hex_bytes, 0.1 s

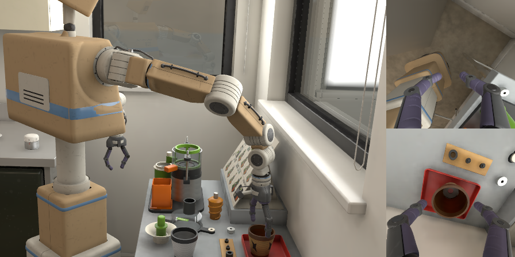R 242 657 1281, 6 100 2, -28 0 96, 95, tips 0 -56 146, 0 56 147. L -325 692 1880, 0 100 0, 87 0 50, 35, tips 0 26 146, 0 -26 146. Base. Camera 1525, 1 26 97, 100 -4 0

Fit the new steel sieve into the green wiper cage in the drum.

8B882A7A97F481176F3CC800800800800800800800800800800800800B84800800800800800800800800800
